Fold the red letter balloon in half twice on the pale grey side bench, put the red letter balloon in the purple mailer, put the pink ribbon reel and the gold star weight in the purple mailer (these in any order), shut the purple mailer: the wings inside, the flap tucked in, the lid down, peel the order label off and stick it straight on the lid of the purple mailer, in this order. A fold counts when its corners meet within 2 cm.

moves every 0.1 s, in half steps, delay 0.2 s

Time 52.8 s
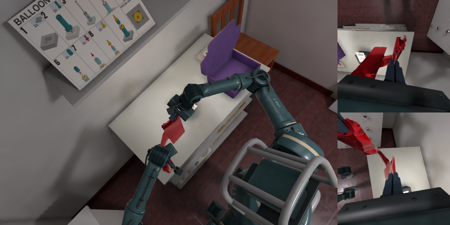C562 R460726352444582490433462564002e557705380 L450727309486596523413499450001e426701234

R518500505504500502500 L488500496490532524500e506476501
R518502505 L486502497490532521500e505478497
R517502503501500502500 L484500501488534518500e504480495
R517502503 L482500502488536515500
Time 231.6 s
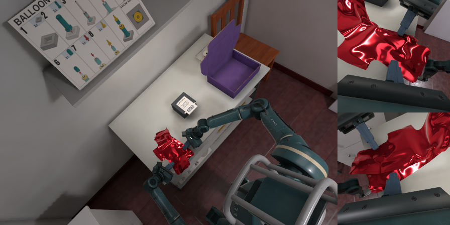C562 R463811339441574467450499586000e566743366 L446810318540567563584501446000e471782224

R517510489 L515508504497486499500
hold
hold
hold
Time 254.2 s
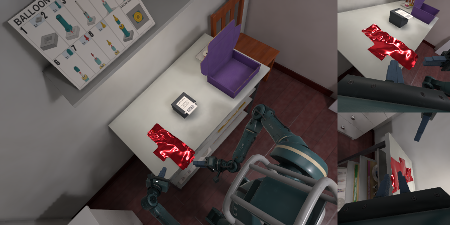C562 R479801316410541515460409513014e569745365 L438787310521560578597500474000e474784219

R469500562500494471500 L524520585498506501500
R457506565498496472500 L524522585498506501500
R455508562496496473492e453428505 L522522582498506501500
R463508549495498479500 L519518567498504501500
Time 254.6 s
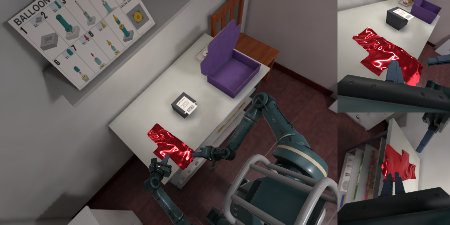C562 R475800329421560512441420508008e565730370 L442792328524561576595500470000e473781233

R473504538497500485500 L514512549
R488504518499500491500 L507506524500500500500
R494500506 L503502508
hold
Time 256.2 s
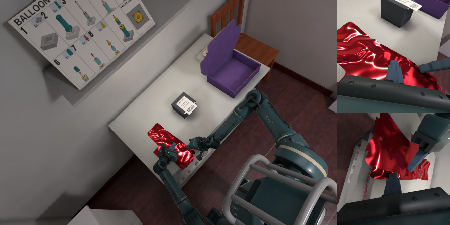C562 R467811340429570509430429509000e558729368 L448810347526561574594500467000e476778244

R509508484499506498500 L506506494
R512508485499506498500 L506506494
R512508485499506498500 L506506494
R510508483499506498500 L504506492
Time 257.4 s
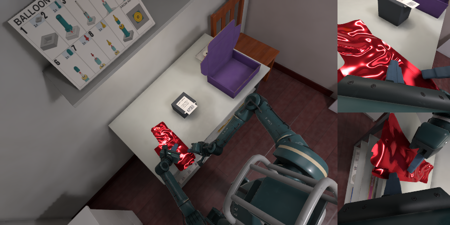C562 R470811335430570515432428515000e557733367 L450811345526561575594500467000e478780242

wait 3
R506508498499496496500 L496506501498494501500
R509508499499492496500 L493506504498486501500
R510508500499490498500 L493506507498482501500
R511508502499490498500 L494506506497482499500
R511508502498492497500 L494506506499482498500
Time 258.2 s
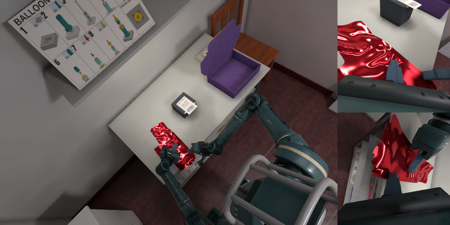C562 R470811335430570513431429512000e559732368 L450811346522561576596500473000e480780242

R510508500499492496500 L492506506500482500500
hold
R507508500
L498506501498498501500
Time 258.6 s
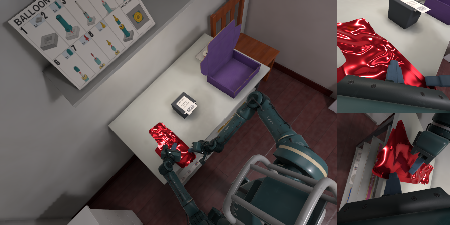C562 R471811335429570509431428508000e560731368 L449811347513561578599500484000e483782242

hold
hold
hold
hold
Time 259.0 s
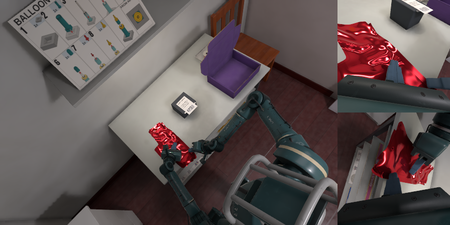C562 R471811335429570509431428508000e560731368 L449811347512561578599500485000e483782242

hold
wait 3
R511492498499498498500
R517476496498498501510
R519464485501502509500e524494508
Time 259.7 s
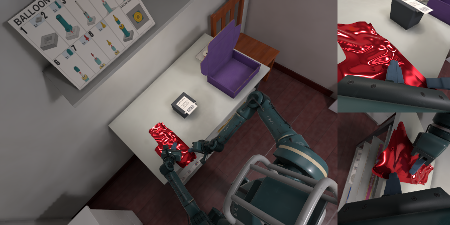C562 R471811335429570508430429508000e561730369 L449811347512561578599500485000e483782242

R525466469504504517524e531518503
R531472453505506525500e537544497
R531476445504506531521
R521486442499508534500
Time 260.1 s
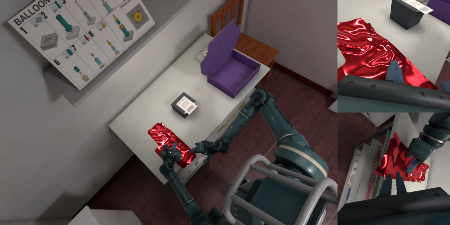C562 R476804330424564510437423507022e567733370 L449811347512561578599500485000e483782242

R506500445495512532518
R490516446491514530500
R481528450489514529516
R479536459490512528500
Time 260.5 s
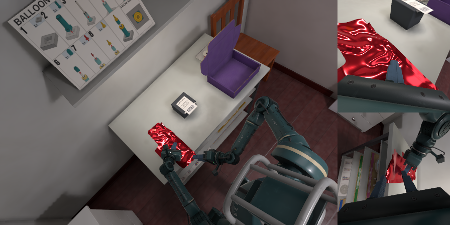C562 R480802319412545516457411513051e570749363 L449811347511561578599500485000e483782242

R481538469495510525508e480560453
R486532483500506517500
R492528496502502511500
R497516502
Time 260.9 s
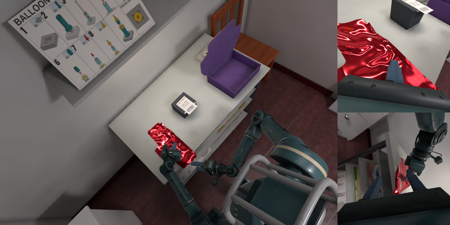C562 R476809310407528521476405521067e566762354 L449811347511561578599500485000e483782242

hold
hold
L503504501499498498500
L505504504
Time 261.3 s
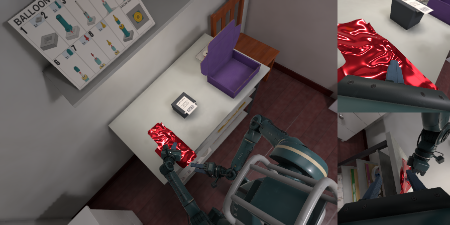C562 R475812310406525522479404520067e566764353 L449811347511561578599500485000e483782242

L507504507497496499500
L507504507
L507504507500498500500
L506504506500498500500
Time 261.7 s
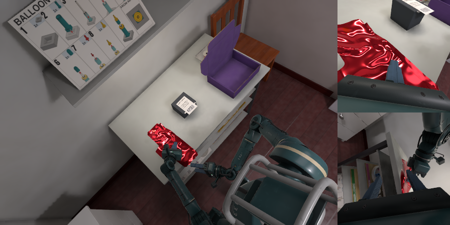C562 R475812310406526522479404520067e566764353 L450811349510562578599500487000e485782243

L505504504
hold
hold
hold
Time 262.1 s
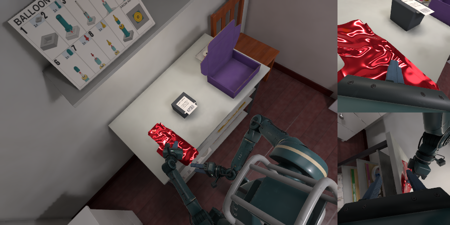C562 R475812310406526522479404520067e566764353 L450811349509561578599500488000e485782243

R512494518501494502500
R522488533501488504500
R514488542501490504500
R494492541499492503500
R475496541501496504500e495480513
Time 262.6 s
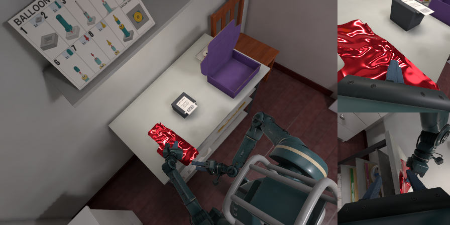C562 R478810315404524517480404519067e571759358 L450811350509561578599500488000e486782243

R467502537502498503487
R476504521501500502500
R491504508500500500478
R499504503
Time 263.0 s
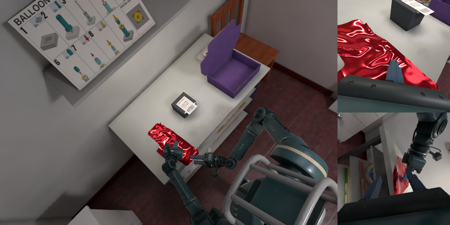C562 R473810323403521515481403517058e570756359 L450811350509561578599500488000e486782243

R499504503500500500482
R500504500
R500504500500500500482
hold
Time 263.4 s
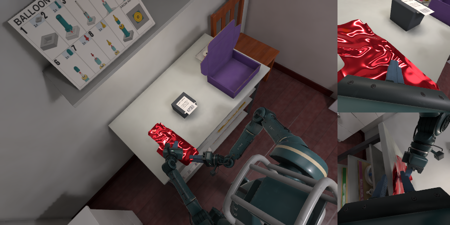C562 R472811323403521515481403518028e570757359 L450811350509561578599500488000e486782243

R498504501500500500481
hold
R498504501
hold
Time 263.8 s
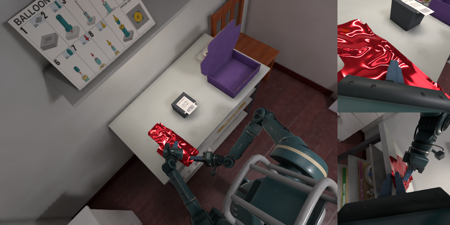C562 R472811324403521515482403517002e570757359 L450811350509561578599500488000e486782243

hold
hold
hold
L499490496e491500494
L497474492
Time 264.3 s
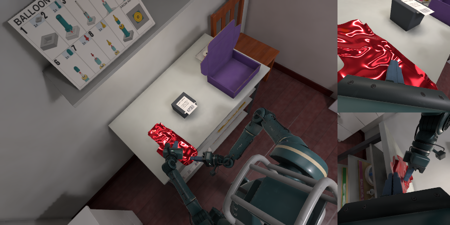C562 R472812324403521515482403518002e570757359 L450811350509561578599500488000e486782243

L496464491500502500500
L494464487
L489468476500504500500
L483470464502504499500
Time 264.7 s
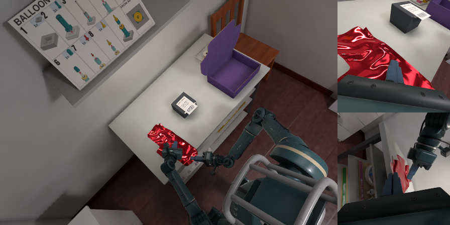C562 R472812324403521515481403518002e570757359 L450805347510562578599500488000e484782241

L474466443504504499500
L467458426506504498500
L464454418506504498500
L462454419506504498500
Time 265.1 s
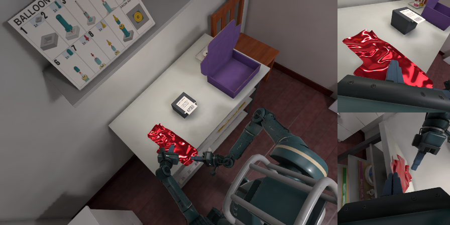C562 R472812324403521515481403518002e570757359 L445797336512559579599500485000e481784234

L470462434504504499500
L480472449504504499500
R502496499498502497500 L495484453
R501490497496502493500 L507492447502502499500
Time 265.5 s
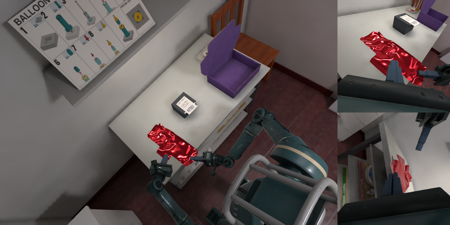C562 R472812324403521515481403518002e570757359 L438788322514556581598500482000e478785225

R499484498490500490500 L520494426502502499500
R499480498487500487500 L527494407502502499500
R501478497487500487500 L530494395502502499500
R501476494488500486500 L531494399504502499500
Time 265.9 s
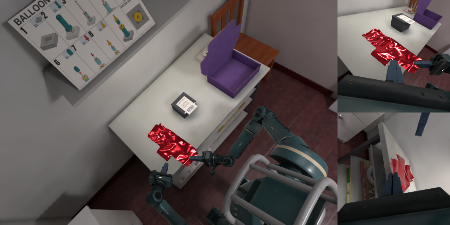C562 R472809323405529514475406524002e570754361 L442787306515555582598500481000e482788213

R499470496486502483500 L526494417
R495460496482502481500e484450523 L519496439502502499500
R493448497477502477500 L509498467
R495438496477502472500 L502500489
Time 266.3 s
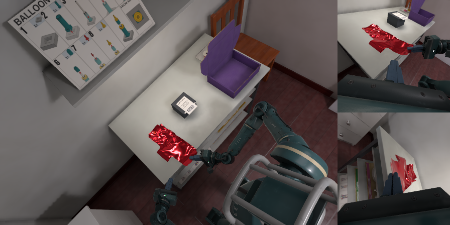C562 R472802322410541511464413534002e569746365 L448785289516553583598500481000e490788198

R496428493477502472500
R496424491479500476500e477410520
R498416489481500479500e480400516
R501412487483500482500
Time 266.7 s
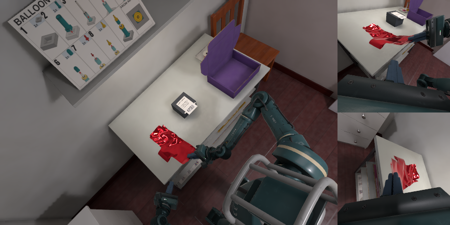C562 R471787321419558504450427547002e564729370 L448785287517553583598500480000e491788197

R502408484484500484500
R502408484484500484500
R502406484485500486500
R503410486489500488500e503416491
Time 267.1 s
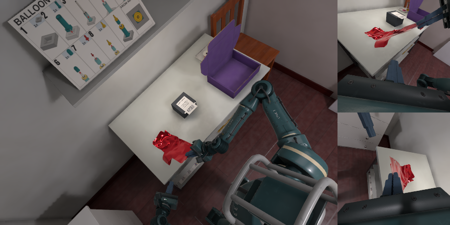C562 R471768318427568496442440555002e562709371 L448785287517553583598500480000e491788197

R503410483490500490500e507420488
R505414482492500491500e511430488
R507416481492500491500e513438487
R506416484492500491500
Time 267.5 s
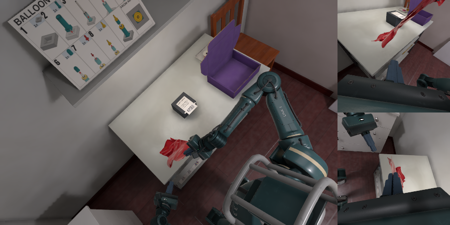C562 R472749315432573492437448558002e564693369 L448785287517553583598500480000e491788197

R505430487493500493500
R505454489495500496500
R501474494
hold
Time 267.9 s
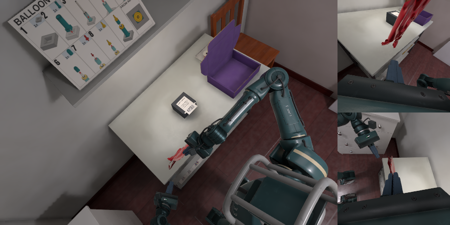C562 R473734312435575488435454561002e566684366 L448785287517553583598500480000e491788197

hold
hold
hold
hold
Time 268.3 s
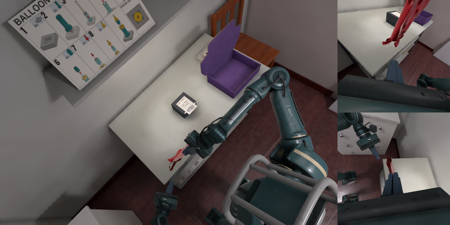C562 R473733312435575488435454561002e566684366 L448785287517553583598500480000e491788197

hold
hold
hold
hold
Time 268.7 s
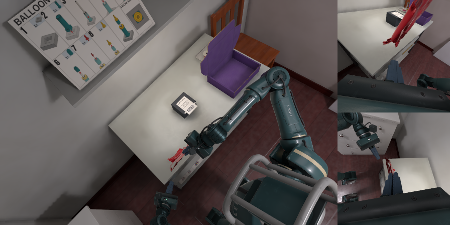C562 R473733312435575488435454561002e566684366 L448785287517553583598500480000e491788197

hold
hold
hold
hold
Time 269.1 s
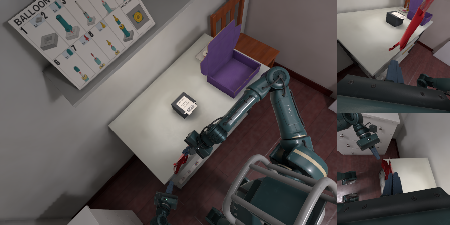C562 R473733312435575488435454561002e566684366 L448785287517553583598500480000e491788197

hold
hold
hold
hold
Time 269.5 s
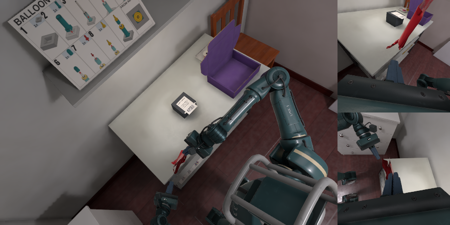C562 R473733312435575488435454561002e566684366 L448785287517553583598500480000e491788197

hold
hold
hold
R514498488490500490500
R526498475482500481500
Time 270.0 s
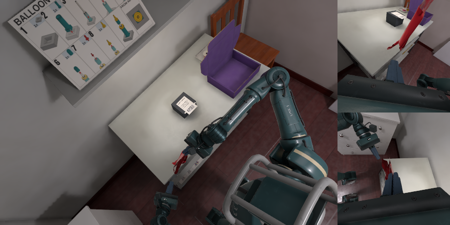C562 R473733312435575488435454561002e566684366 L448785287517553583598500480000e491788197

R532496469477500477500
R532496469477500477500
R530496470477500477500
R529496471480500477500e497500499
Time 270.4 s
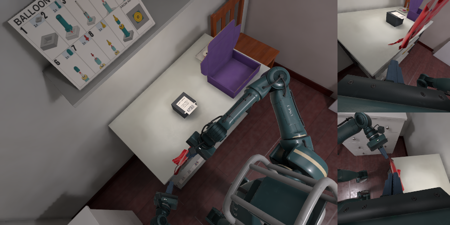C562 R479732306447582477430474566002e566684367 L448785287517553583598500480000e491788197

R519498482488500486500
R507498493
R502500499497500499500
hold
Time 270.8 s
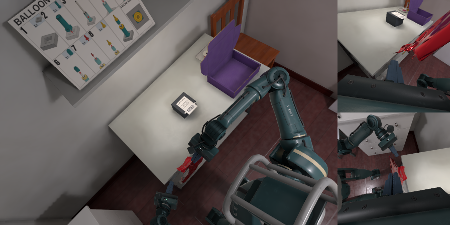C562 R483731302456584469428487568002e566684366 L448785287517553583598500480000e491788197

R498500501500500500500
hold
R500500500
hold
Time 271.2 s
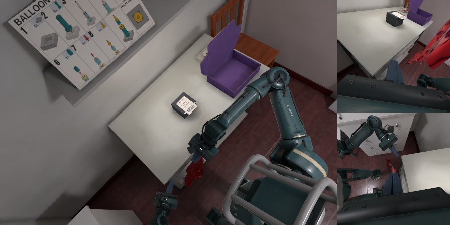C562 R483731302456584469428488568002e566684367 L448785287517553583598500480000e491788197

hold
hold
hold
hold
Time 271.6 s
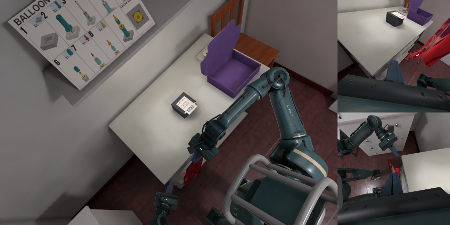C562 R483731303456584469428488568002e566684367 L448785287517553583598500480000e491788197

hold
hold
hold
hold
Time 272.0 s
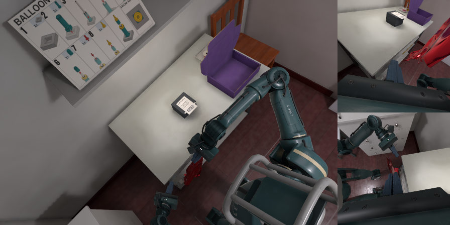C562 R483731303456584469428488568002e566684367 L448785287517553583598500480000e491788197

hold
hold
hold
hold
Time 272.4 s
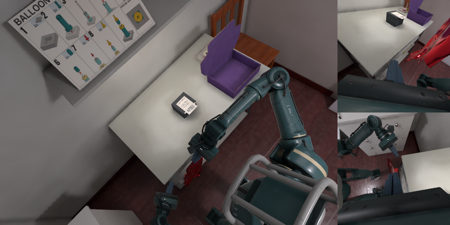C562 R483731303456584469428488568002e566684367 L448785287517553583598500480000e491788197

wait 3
R498516501
R498532501
R497552502
R494562506
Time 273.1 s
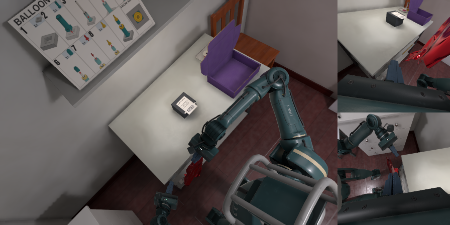C562 R483735303456584469428488568002e565686367 L448785287517553583598500480000e491788197

R487560513502500503500e492520506
R477546523506500506500
R463526535508500509500
R454512546510500510500
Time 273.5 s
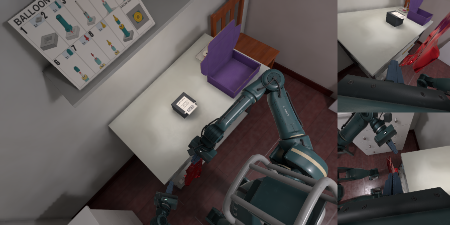C562 R480746305454584470428485568002e563690368 L448785287517553583598500480000e491788197

R450506551511500512500
R448504552512500511500
R447506550511500509500e483506497
R449508549508502509500e483506497
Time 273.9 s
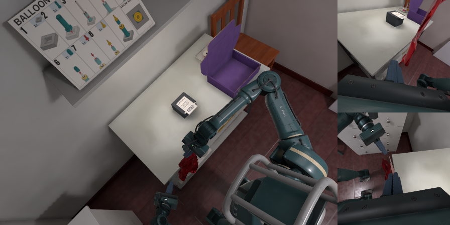C562 R469749315448582476429474566002e561693368 L448785287517553583598500480000e491788197

R449512549508502509500e484512498
R452514547507500507500e482516498 L501498504
R454518546504500507500e482518498 L502496511
R455522545504500507500 L504494517
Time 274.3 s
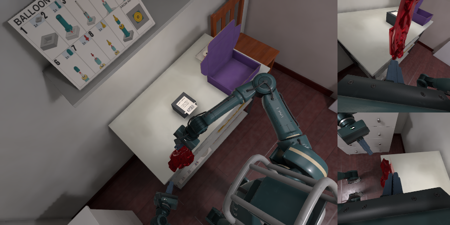C562 R458751325443580481431467564002e557696368 L448785287517553583598500480000e490788198

R457528544503500505500 L507494524
R458530541505500504500 L507494532
R458532541 L505494540
R460534537502500503500 L506496544
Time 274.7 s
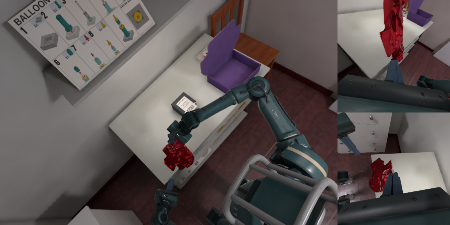C562 R449757335441579483432463563002e552701367 L449784292517553583598500480000e489789201

R464534536 L504500553
R466536535e474524491 L505504562
R465536534 L504506567
R468536531 L503508568
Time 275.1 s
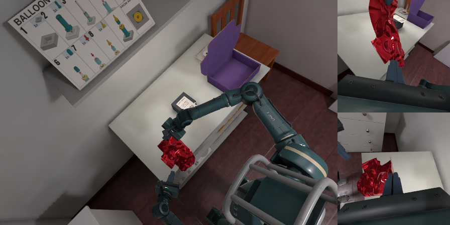C562 R441764342440578484433461563002e547708365 L450784304517553583598500480000e487789210

R470534530 L499512570
R471530529 L495514571
R472530526499500498500 L491518572
R474528525 L487520569
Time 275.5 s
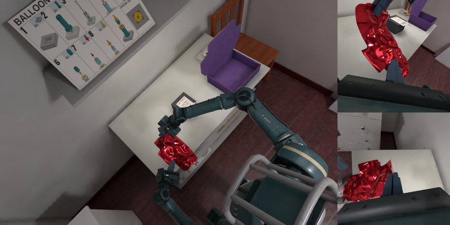C562 R434771348440578484433461563002e541714363 L450786318517553583598500480000e485788220

R479522519 L488518557
R487516513500502500500 L492512542
R493508507 L497506521
hold
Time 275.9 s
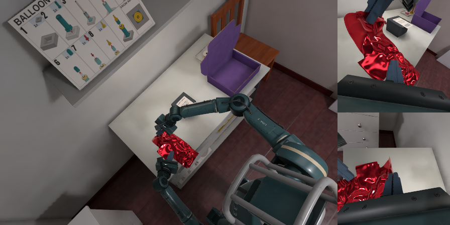C562 R430777353441579483432463564002e536719359 L447790331517553583598500480000e482785230

hold
hold
hold
hold
R500498500
